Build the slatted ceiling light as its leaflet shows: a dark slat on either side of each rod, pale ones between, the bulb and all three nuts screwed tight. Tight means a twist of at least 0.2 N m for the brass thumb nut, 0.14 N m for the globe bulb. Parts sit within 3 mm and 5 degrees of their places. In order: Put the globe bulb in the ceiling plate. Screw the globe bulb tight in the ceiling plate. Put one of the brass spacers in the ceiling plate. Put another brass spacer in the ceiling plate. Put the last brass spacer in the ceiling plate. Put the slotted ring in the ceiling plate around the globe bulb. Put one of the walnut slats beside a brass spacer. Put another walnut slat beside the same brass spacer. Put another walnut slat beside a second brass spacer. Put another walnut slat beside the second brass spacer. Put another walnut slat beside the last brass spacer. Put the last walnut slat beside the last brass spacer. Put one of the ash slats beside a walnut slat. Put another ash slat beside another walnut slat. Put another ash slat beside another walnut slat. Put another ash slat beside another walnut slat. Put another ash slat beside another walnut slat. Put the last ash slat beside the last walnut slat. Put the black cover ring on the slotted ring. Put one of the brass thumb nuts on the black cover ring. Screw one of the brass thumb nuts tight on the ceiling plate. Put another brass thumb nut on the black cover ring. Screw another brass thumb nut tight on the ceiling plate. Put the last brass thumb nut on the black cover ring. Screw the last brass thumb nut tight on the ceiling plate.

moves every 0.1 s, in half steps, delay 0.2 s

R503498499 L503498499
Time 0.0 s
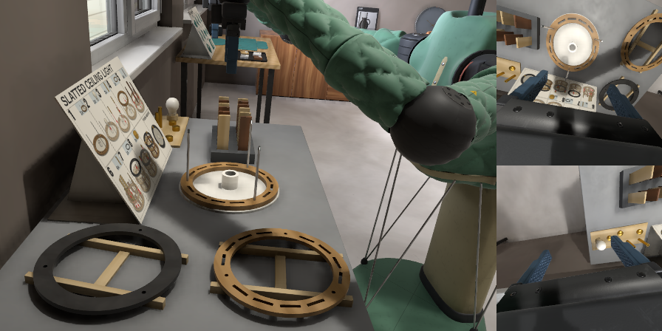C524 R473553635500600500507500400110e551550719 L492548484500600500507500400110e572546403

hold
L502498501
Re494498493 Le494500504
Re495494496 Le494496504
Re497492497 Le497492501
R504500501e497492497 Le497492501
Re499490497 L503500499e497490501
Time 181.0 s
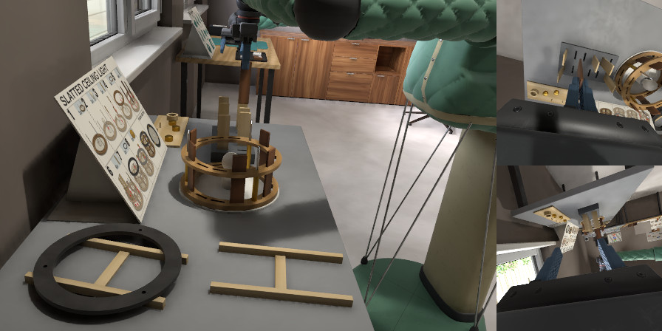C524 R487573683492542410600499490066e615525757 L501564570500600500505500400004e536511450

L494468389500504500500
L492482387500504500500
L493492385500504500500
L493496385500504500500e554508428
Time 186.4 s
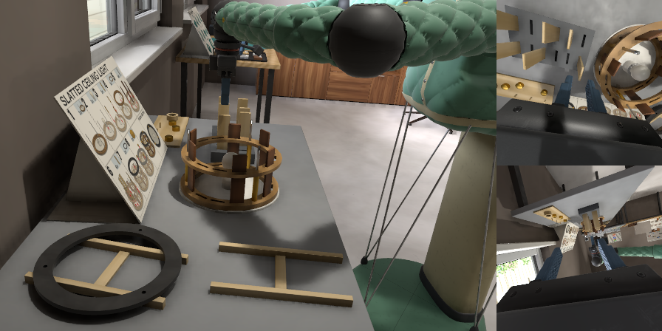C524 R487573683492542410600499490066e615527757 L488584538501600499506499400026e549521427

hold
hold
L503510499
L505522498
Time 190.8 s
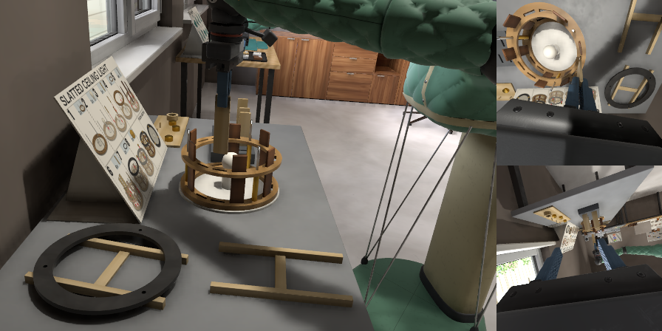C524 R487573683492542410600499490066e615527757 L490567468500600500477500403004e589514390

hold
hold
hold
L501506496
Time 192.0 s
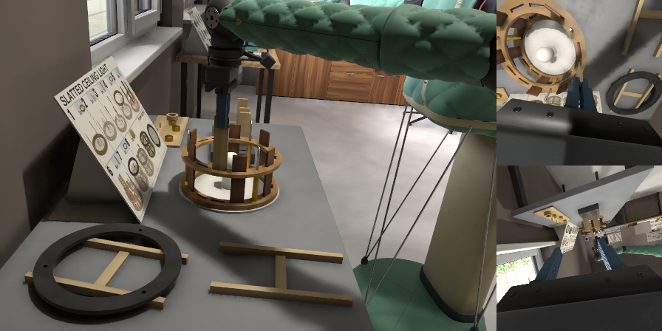C524 R487573683492542410600499490066e615527757 L490576468500600500477500403004e590517390

hold
L503518499
L503540499
L503564497
L503574497
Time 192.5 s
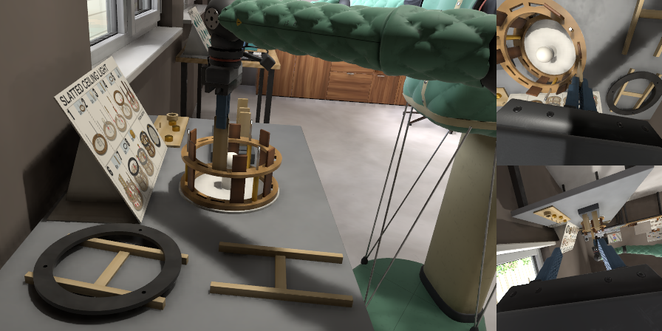C524 R487573683492542410600499490066e615528757 L490577468500600500477500403004e590517390

L503566499
L503546499
L503532499
L503524499
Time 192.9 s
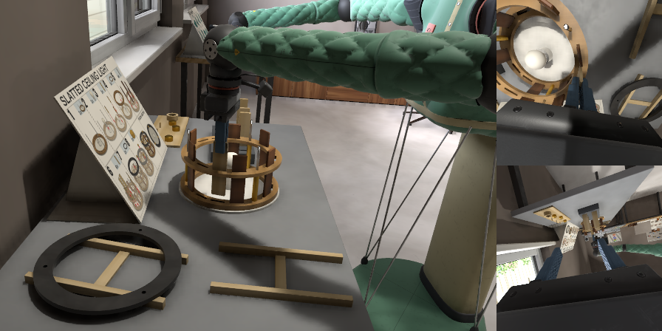C524 R487573683492542410600499490066e615528757 L490591468500600500477500403004e590523390

L503514499
hold
hold
L501500498500500500516
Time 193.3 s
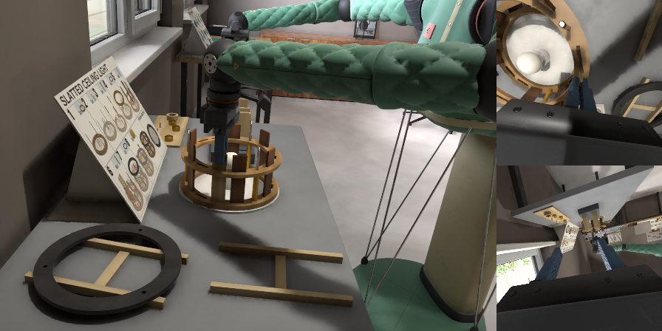C524 R487573683492542410600499490066e615528757 L490597468500600500477500403004e589525391

hold
hold
L503498499
L503494499
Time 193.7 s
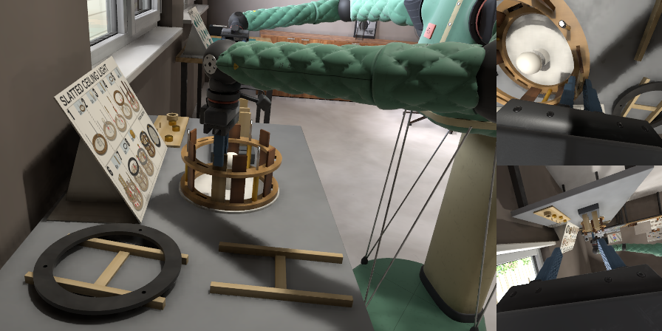C524 R487573683492542410600499490066e615528757 L490597468500600500477500403020e589526391

L503478499
L503458499e490480505
L503432503
L504416512
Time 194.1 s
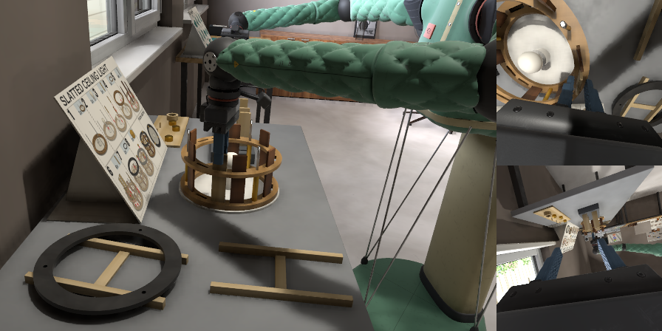C524 R487573683492542410600499490066e615528757 L490595468500600500477500403020e589525391

L510416538500496500500
L512426562500494500503
L514450584500492500500
L516466597500490500505e441492540
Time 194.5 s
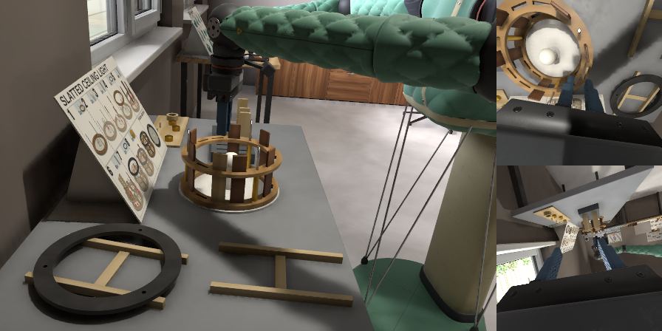C524 R487573683491542410600499490066e615527757 L491579473500600500479500402020e588519391

L518482602500488500500e437492545
L519488605500488500500
L522494604500490500500
L520492603500490500500
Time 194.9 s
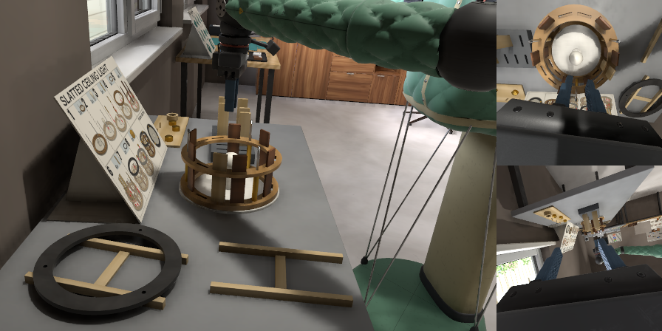C524 R487573683492542410600499490066e615527757 L494573494500600500486500401025e579517397

L520492603502488501500e433502561
L520492608502488501500
L519494605500490500500
L518496602501490498500
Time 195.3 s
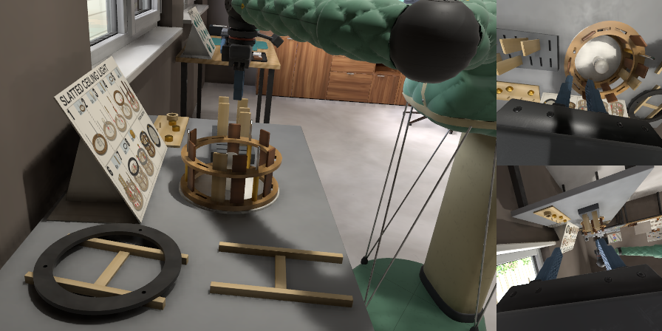C524 R487574683492542410600499490066e615527757 L498572516500600500495500400025e567517407

L519508600503490499500e439510574
Re485506495 L519522594502490501500
L517542576499492502500
L514562556500494500500e464538553
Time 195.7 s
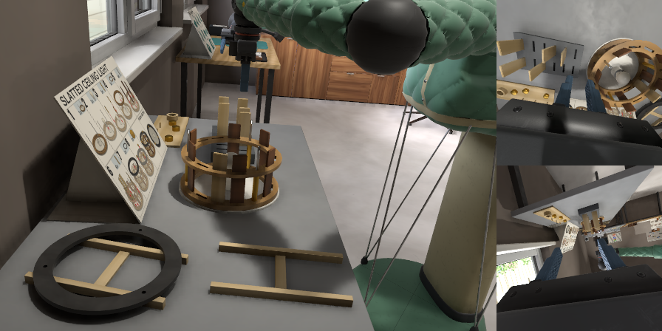C524 R487573683492542410600499490066e615527757 L501573538500600500502500400025e554518421

L504550529
L505542510
L504524499
hold
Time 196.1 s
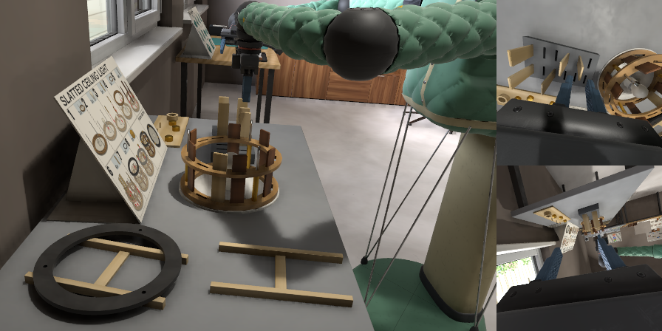C524 R487574683492542410600499490066e615527757 L503584548500600499506499400025e548523430

hold
hold
L503508499
L503522499
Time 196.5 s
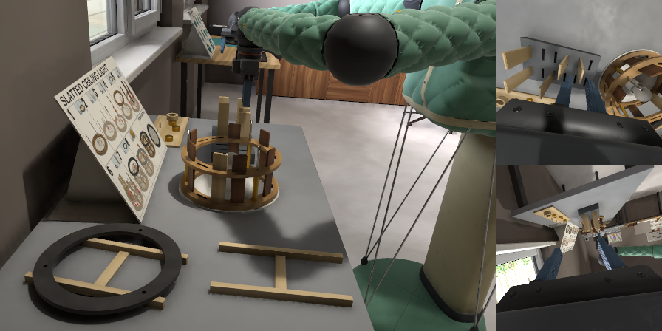C524 R487573683492542410600499490066e615527757 L503586548500600500506500400025e548525430

L503536497
L503540497
L503538497
L503528499
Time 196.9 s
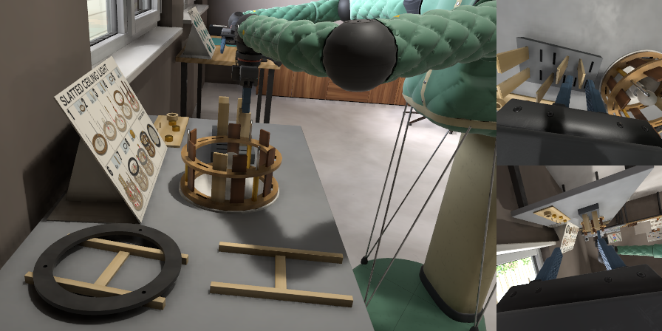C524 R487573683492542410600499490066e615527757 L503592548500600500506500400025e548528430

L503512499
L503502499
hold
L503498499500500500475
